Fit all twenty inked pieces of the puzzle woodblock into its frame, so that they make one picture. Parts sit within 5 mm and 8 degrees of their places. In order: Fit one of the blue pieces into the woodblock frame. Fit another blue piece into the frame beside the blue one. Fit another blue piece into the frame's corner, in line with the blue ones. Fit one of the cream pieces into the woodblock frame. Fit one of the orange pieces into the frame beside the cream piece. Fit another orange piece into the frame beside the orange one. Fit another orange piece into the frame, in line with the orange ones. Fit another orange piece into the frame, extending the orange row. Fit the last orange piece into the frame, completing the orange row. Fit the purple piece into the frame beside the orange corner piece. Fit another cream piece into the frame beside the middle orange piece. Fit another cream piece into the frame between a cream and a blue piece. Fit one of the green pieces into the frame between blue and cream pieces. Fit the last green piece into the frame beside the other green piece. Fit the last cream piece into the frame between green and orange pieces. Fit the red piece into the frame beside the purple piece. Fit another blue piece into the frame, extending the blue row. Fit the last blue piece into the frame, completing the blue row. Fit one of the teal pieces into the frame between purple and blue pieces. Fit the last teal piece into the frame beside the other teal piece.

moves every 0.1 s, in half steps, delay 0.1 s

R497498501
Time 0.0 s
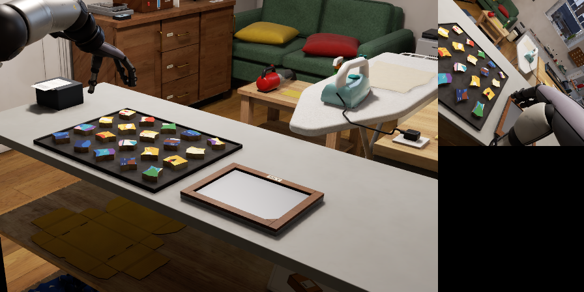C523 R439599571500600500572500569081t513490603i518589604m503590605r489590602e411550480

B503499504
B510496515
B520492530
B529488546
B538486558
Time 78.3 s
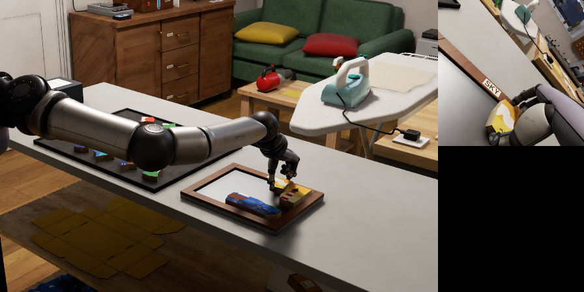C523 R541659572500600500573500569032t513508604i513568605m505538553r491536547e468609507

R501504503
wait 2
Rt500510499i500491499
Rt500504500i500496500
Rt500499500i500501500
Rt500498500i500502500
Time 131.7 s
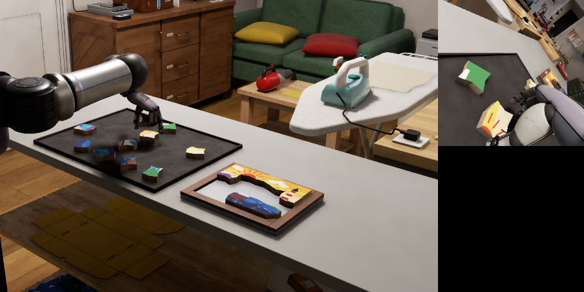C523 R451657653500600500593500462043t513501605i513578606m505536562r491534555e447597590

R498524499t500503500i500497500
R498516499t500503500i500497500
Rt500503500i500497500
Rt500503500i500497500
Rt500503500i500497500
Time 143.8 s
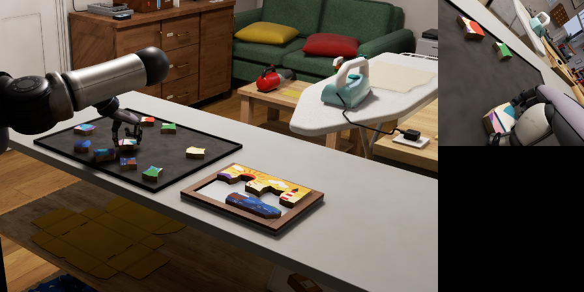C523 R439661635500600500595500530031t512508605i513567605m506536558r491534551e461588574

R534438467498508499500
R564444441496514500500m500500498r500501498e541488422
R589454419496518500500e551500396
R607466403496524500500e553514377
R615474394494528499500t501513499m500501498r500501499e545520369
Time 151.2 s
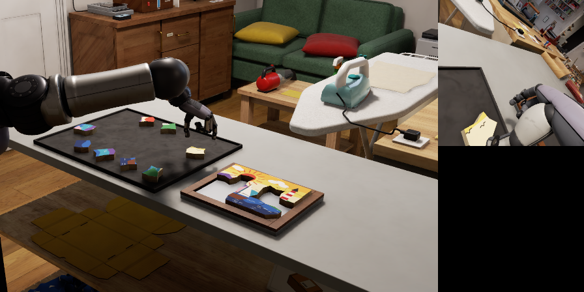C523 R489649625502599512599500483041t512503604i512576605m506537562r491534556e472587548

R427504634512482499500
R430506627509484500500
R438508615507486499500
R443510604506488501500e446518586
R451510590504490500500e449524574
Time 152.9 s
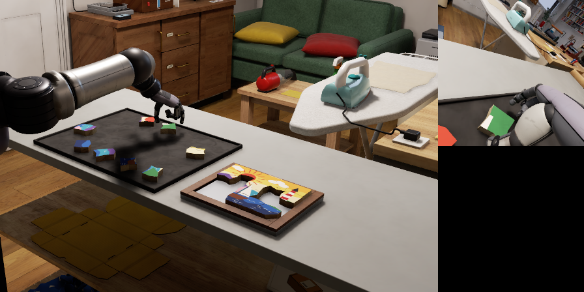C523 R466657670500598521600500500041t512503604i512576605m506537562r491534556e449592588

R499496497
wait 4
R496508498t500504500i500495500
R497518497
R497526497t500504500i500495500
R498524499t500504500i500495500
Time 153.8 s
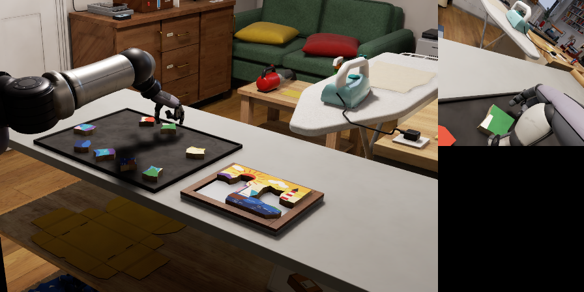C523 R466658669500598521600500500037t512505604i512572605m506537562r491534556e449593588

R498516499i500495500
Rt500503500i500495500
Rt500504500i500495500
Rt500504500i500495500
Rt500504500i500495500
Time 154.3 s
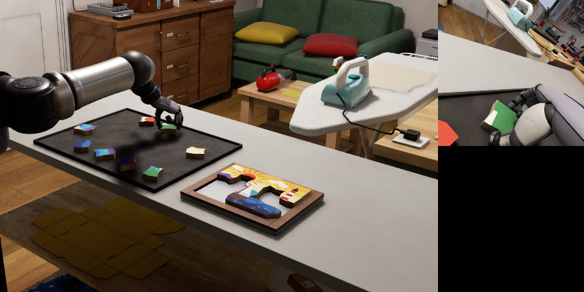C523 R466662669500598521600500500028t512510604i513565605m506537562r491534556e449595588

Rt500504500i500495500
Rt500501500i500499500
Rt501505499i501495499m500500499r500500499
Rt501510499i501491498m500500497r500500497
Ri501490498
Rt500511499i501489498m500500497
R498494499t500511498m500500497r500500498
R498480499r500500498
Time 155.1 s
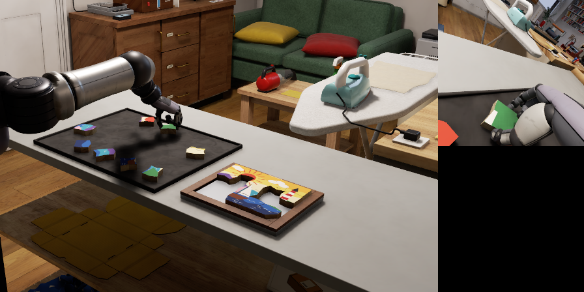C523 R466662669500598521600500500022t513514605i513560605m506537559r491534553e449595588

R500462496t501512498i501489498m500500497r500500498
R510448478500502500500r500500498
R524440452500506500500i501488497m500500498r500501498e544464452
R547446416498510499500m500500498r500501498e564464426
R563456388498516499500e575472406
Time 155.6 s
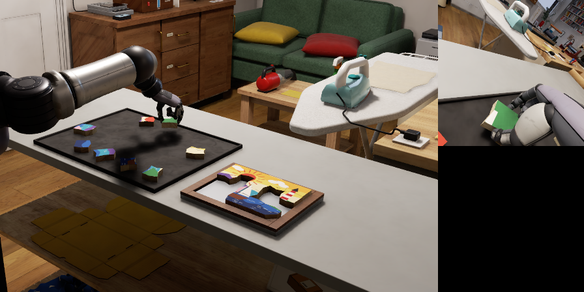C523 R468655666500598521600500499022t512514604i512560605m506537555r491534550e452590585

R576468370496520500500m500501498r500501498
R580476361496524500500
R582480355496526500500
R581484354496528500500
R583488353496528500500
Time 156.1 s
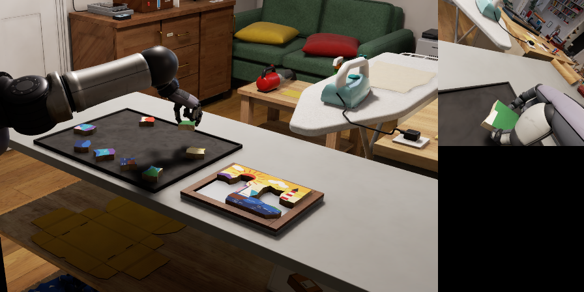C523 R484648640503598519599500485023t513514604i512560605m506538553r491536547e467585562

R582490355495530502500e534528375
R584492356495530502500e525540380
R582494355493532501500
R584498356494532499500
R584500356496532500500
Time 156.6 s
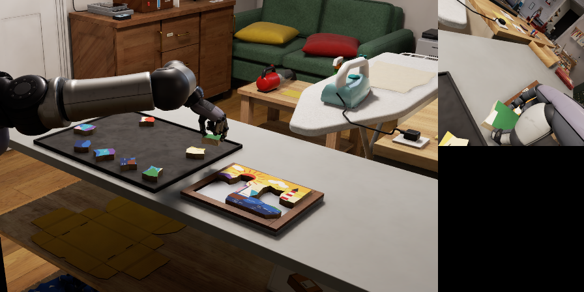C523 R502646609506599515593500464023t513514604i512560605m506538553r491536547e474591536

R584502356496530500500
R582502355495530502500
R581506359495528502500
R578508366495526502500
R573510377496522500500
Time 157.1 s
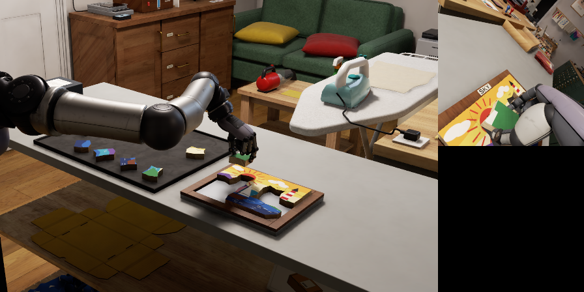C523 R520646578507599510583500444023t513514604i512560605m506538553r491536547e472604515

R566510387496518500500
R558512401498516499500t499512498
R549512415498512499500
R540516430498510499500
R532518444
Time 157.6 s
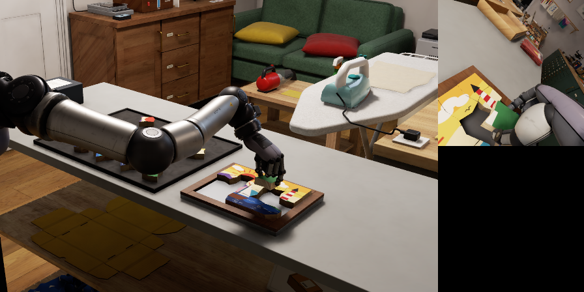C523 R534649554507599507575499433023t512514604i512560605m506538553r491536547e467611506

R522520461498504499500
R513520475
R505514489500502500500
R502508496500502500500
hold
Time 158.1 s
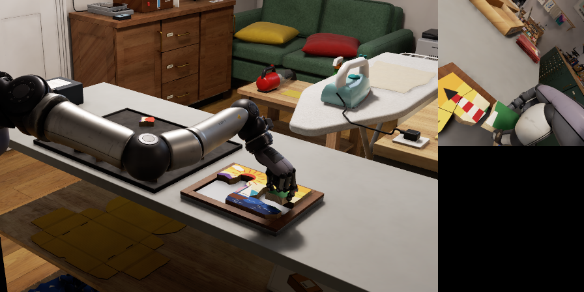C523 R539653546508600506573499431022t511514604i512560605m506538553r491536547e466613503

hold
hold
R497498501t502512499i502488498
hold
R497498503
hold
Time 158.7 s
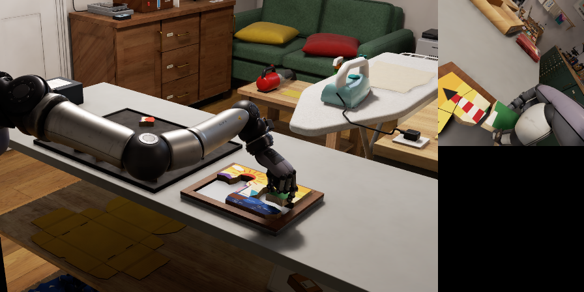C523 R539654546507600506572499431023t512514605i512560605m506538553r491536547e466613503

hold
hold
R499500502
R499502502501502498500
R499504502
R497506501501504498500
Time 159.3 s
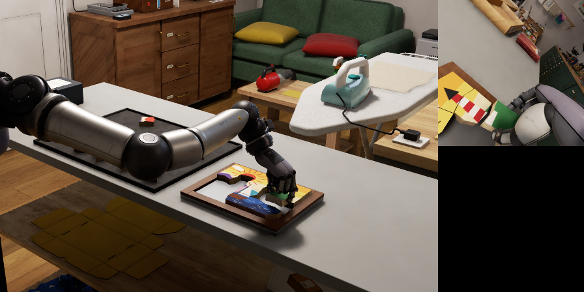C523 R539654546508599506572499430023t512514605i512560605m506538553r491536547e466613504

R499508502
R500506504
R504504506
R502502505
R499504502503500497500
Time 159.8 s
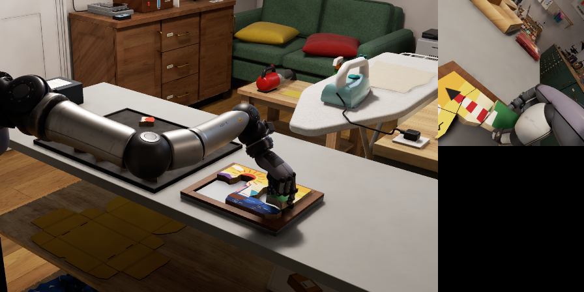C523 R539656547508599506571499429023t512514605i512560605m506538553r491536547e466612504

R496504500509500495500
R495504498513500490500
R494504495514500489500
R494506495511500490500
R495508498
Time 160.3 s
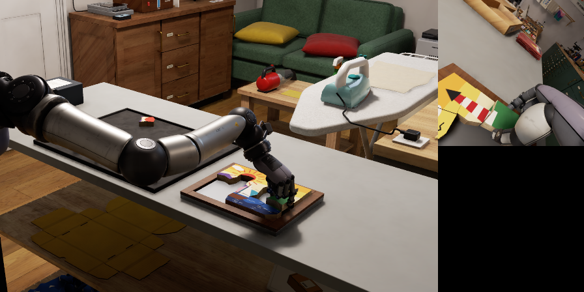C523 R539657546513598513571500429023t512514605i512560605m506538553r491536547e465615502

R498510499503500497500
R500510500
R503510499
R501508498
R500506500
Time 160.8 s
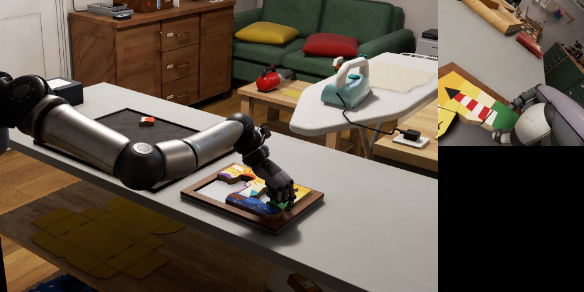C523 R539659546515598516571500429023t512514605i512560605m506538553r491536547e463616500

hold
hold
R500500500
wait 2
Rt501506499i501494499
Rt500501500i500501500
Rt500499500i500502500
Rt500498500i500503500
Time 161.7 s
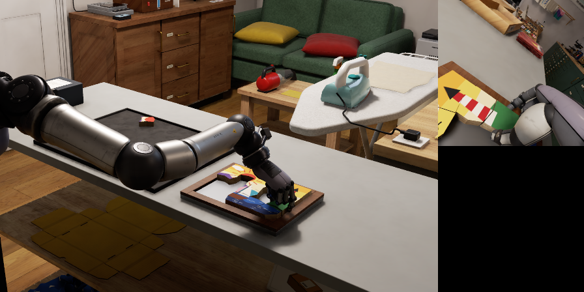C523 R539660546515598515571500429024t512512605i512561605m506538553r491536547e463616500

Rt500497500i500504500
Rt500493500i500510500m500499502r500499502
Rt500495500i500511500m500500505r500499504
Rt500499500i500510500m500500506r500499504
Rm500500505r500499505
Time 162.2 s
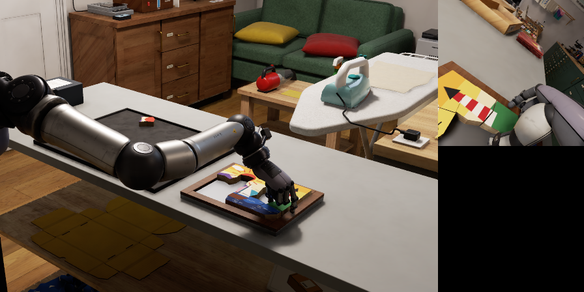C523 R539660546515598515571500429035t512506605i513571605m506537556r491535550e463616500

Rm500500504r500499504
Rm500499504r500499503
Ri500500499r500500502
Ri500499500
Ri500498500
Ri500497500
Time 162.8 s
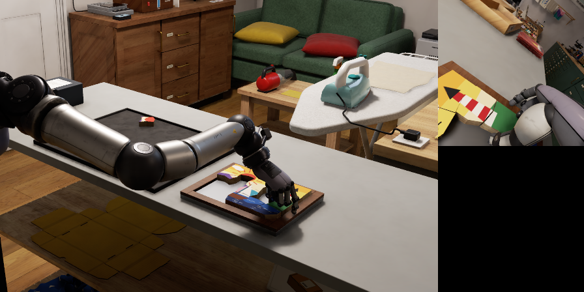C523 R539660546515598515571500429034t512508605i513573605m506536562r491534555e463616500

Ri500497500
Ri500497500
hold
R497490501
R497476503i500498500
R487462514499498502500i500499500
R474454534497496503500i500501500
R451454559493492506500
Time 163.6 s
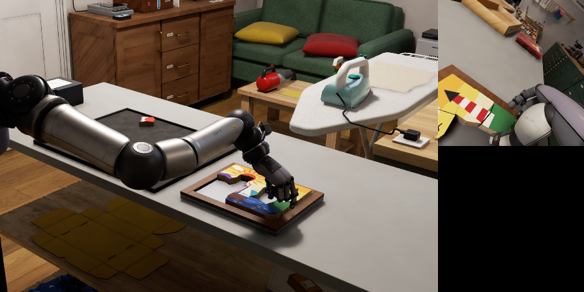C523 R538656547515598515571500430032t512508605i513569605m506536562r491534555e463616500

R429460580490490507500
R406470592489486510500
R389480597485484513500
R377486594483482514500
R368492590480482515500
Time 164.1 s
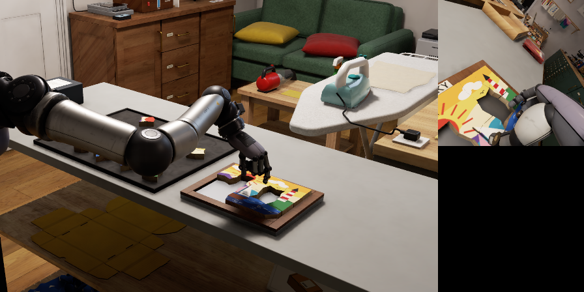C523 R521649564508599509577500436033t512508605i513570605m506536562r491534555e467611505

R363496581480480515500
R359500575480480515500
R360504567480480515500
R366508560481482513500
R374510551482484512500
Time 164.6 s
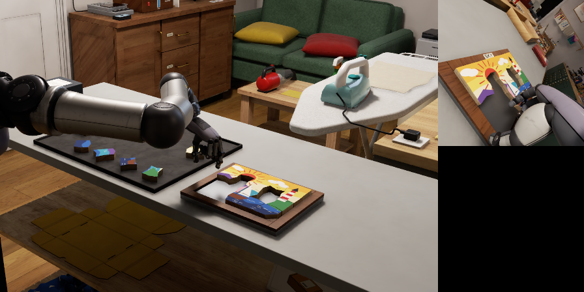C523 R493649580497600495585499448033t512508605i513571605m506536562r491534555e472602517

R384512544484488511500
R394512536488490508500
R405514530490492507500
R419516525493492506500e492460571
R434518521494494504500e489458563
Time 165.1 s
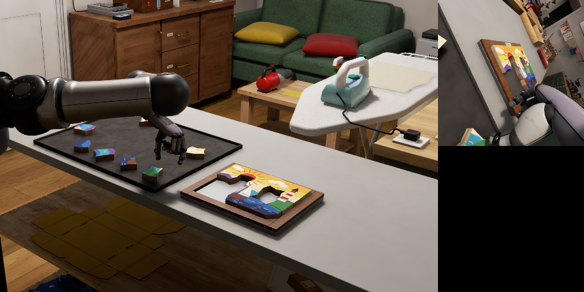C523 R470652588493598484590499456033t512508605i513571605m506536562r491534555e474592535

R451518515497496503500e488462552
R468520508e490476537
R483518503499500502500e495488522
Re497496512
hold
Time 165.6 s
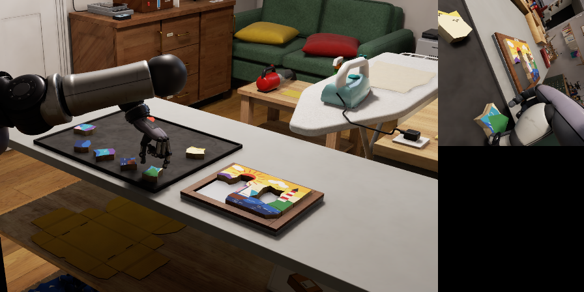C523 R461656590492598481591500458033t512508605i513571605m506536562r491534555e472585545

hold
hold
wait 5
R499508497t500503499i500494500
R499518497500498500500
R499526497t500504500i500495500
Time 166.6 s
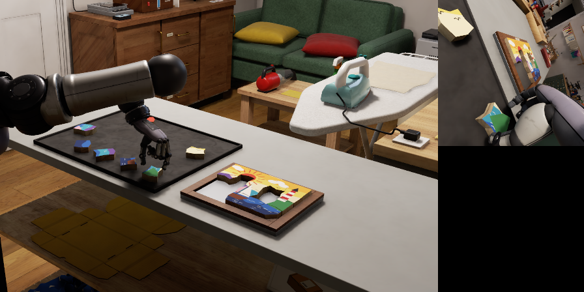C523 R461657590491598481591500458030t512510604i513568605m506536562r491534555e472585546

R498526499t500505500i500495500
Ri500495500
Rt500504500i500495500
Rt500504500i500496500
Rt500504500i500496500
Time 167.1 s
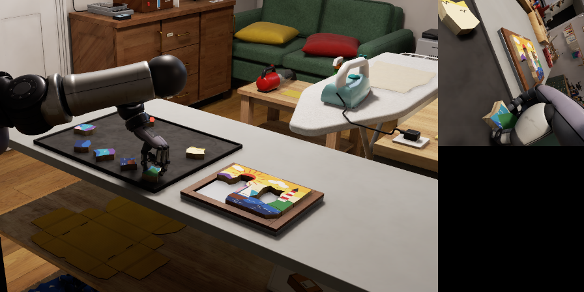C523 R461661590491598481591500458020t512515604i513560605m506536562r491534555e472586547

Rt500504500i500496500
Rt500502500i500498500
Rt501506499i501494499m500500498r500500499
Rt501511498i502489497m500500497r500500497
hold
R497496501t501512498i501488497m500500497
R497484501m500500497r500500498
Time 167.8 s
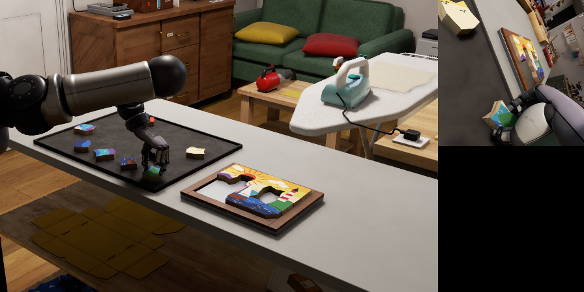C523 R461661590491598481591500458017t513518605i513557605m506536560r491534553e472586547

R500466500r500500498
R515448491501494503500m500500497r500500498
R535436481504484506500
R571438464506468511500t501512497m500500497r500501498
R599448450509454515500
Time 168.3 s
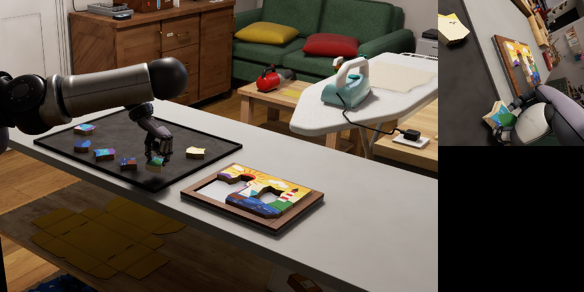C523 R465653589490598482593503463017t513518605i512557605m506536555r491534550e473585541

R620464438508440517500
R629476433507430514500m500501499r500501498
R635486429506422507500e438650378
R636490427504420500500e434610403
R634496426505422494500
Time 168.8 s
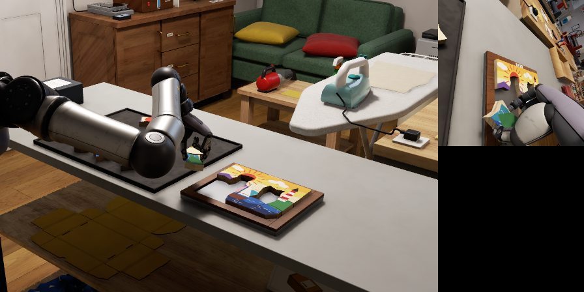C523 R490646576487598483598515510017t513518604i512557605m506537553r491536547e468614509

R629498428507426490500
R619504435508434486500
R608508441511442485500
R593512450511452485500e472526479
R579516456511462485500e479524488
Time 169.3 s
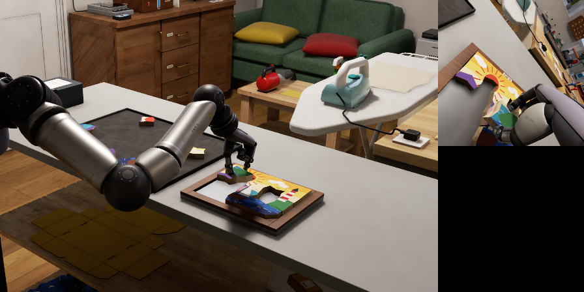C523 R516647562501599486583507556017t513518604i512557605m506537553r491536547e458626497

R564520465510470487500
R551522475509478489500
R533524484508486493500
R517524490504492495500
R506518496
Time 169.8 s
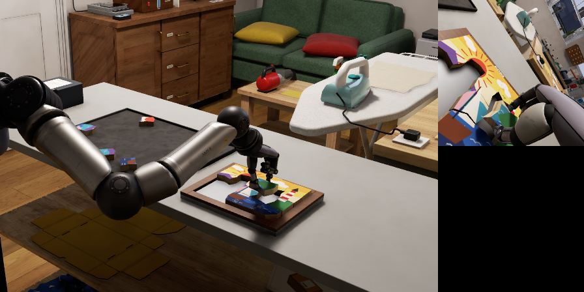C523 R529652556511599495571496571017t513518604i512557605m506537553r491536547e454630495

hold
Rt500512498
hold
hold
R499500502500498500500
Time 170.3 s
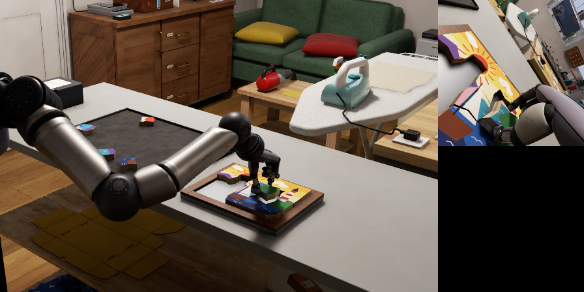C523 R529654555511599495570496571017t512518604i512557605m506537553r491536547e454630495

R499502502499496497500
R499506502499494497500
R497508501
R497508497
R496504494
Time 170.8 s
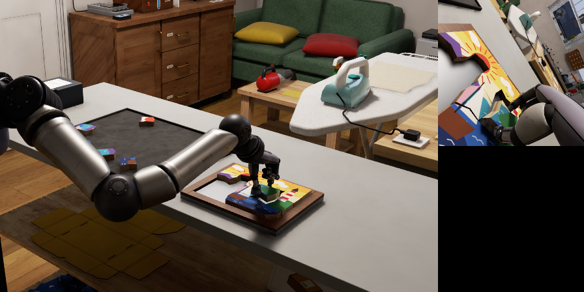C523 R530655555513599495568495573017t512518605i512557605m506537553r491536547e453630494

R497504492
R497502497498500499500
R497504501495500498500
R498504505489500495500
R497506507487500494500
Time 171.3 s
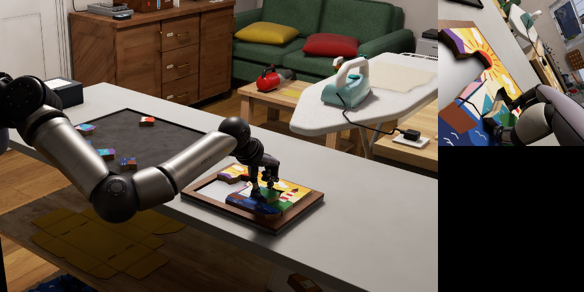C523 R529656554513599493568496573017t512518605i512558605m506537553r491536547e453631494

R497508507485500493500
R498508505
hold
R498500504498500499500
R497500501
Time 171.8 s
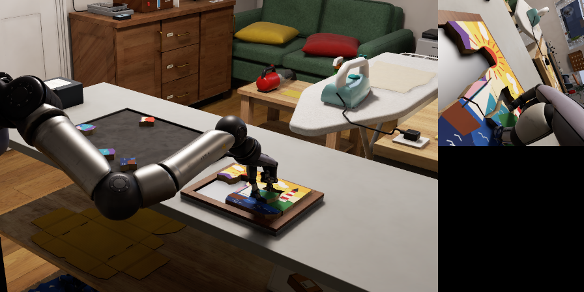C523 R529657555516598486568499574017t512518605i512558605m506537553r491536547e454629494

Re500506504
hold
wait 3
R499500502
Rt501506499i501494499
Rt501500500i500499500
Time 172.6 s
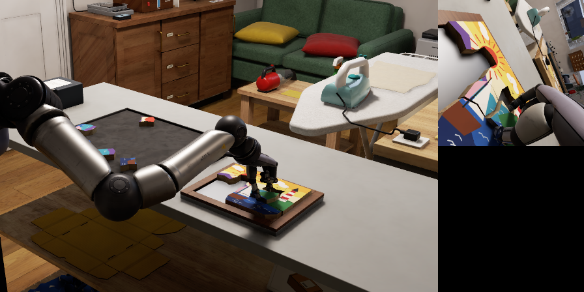C523 R529657555516598486568499574017t512518605i512558605m506537553r491536547e454630494

Rt500498500i500501500
Rt500497500i500502500
Rt500496500i500503500
Rt500492500i500509500m500499502r500499502
Rt501485500i500513500m500500505r500499504
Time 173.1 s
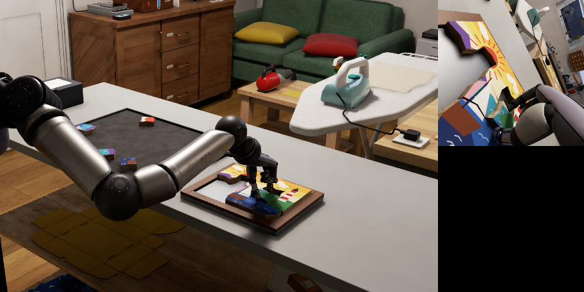C523 R529657555516598486568499574020t511516604i512561606m506537553r491536547e454630494

Rt502484500m500499506r500498505
Rt502487499m500500505r500499505
Rt502492499m500500504r500499504
R497490501t501498500m499500503r500500503
R497474503t500505501
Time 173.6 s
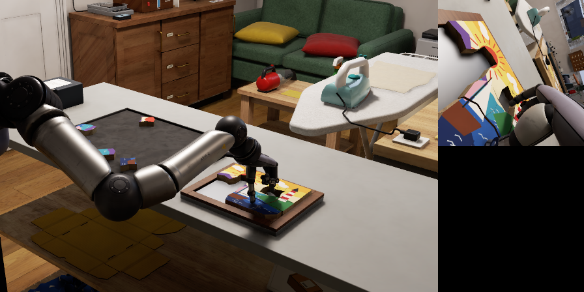C523 R529658555516598486568499574044t513498604i512573606m506537560r491534554e454630494

R488462517500498500500t499507501m500500501
R475456541501494503500t499506500
R457460571503490503500
R440466596504486506500e527484527
R428476617506480507500e531482534
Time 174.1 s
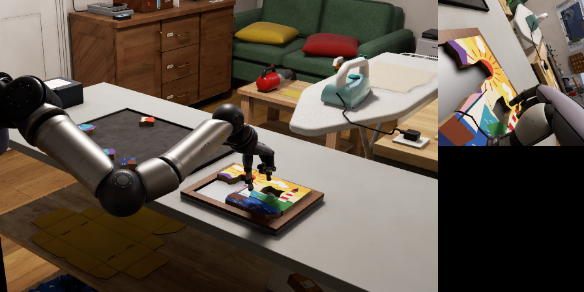C523 R526651560516598487566499575038t512504605i512573606m505536562r491534555e456627495

R420482629507476510500e537476541
R415490635508474512500e541466545
R415494637508472512500
R416500633508472512500
R421504627508474512500
